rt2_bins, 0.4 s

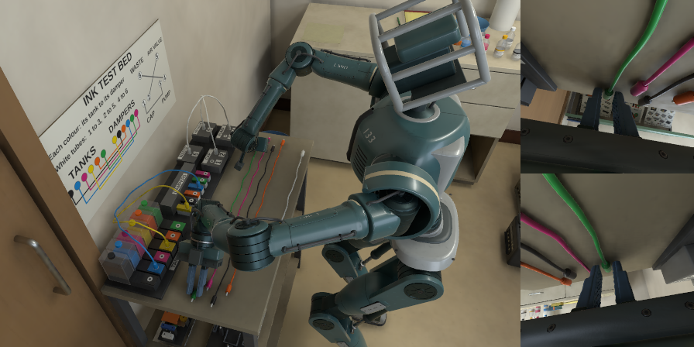R 487 -215 18, 1 -71 -70, 100 1 0, 17. L 484 373 17, -1 71 -70, -100 -1 1, 17. Base. Camera 142 836 986, 22 -67 -71, -96 -28 -3

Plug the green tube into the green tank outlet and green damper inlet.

0 128 128 125 128 128 128 216 128 128 125 128 128 128 216 128 128 128
